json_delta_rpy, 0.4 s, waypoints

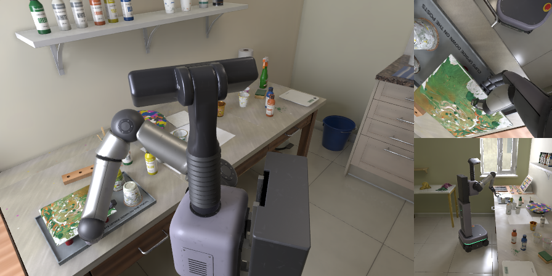R 489 -62 56, 83 -50 -24, -22 11 -97, 18, tips 13 24 104, 18 55 105, 3 54 105, -11 55 103. Base. Camera -74 379 784, 25 -80 -55, -96 -28 -2

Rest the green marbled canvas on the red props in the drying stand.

{"arm": {"position": {"x": -18.0, "y": 10.4, "z": 1.4}, "rotation": {"roll": 0.3, "pitch": 0.5, "yaw": 0.0}, "grip": 0.27, "thumb": {"thumb_x": 0.1, "thumb_y": -3.0, "thumb_z": 0.0}, "index": {"index_x": 0.1, "index_y": 2.9, "index_z": -0.4}, "middle": {"middle_x": 0.0, "middle_y": 4.3, "middle_z": -0.4}, "ring": {"ring_x": 0.0, "ring_y": 3.6, "ring_z": -0.3}}, "base": {"forward": -0.1, "left": -0.1, "turn_left": 0.0}}
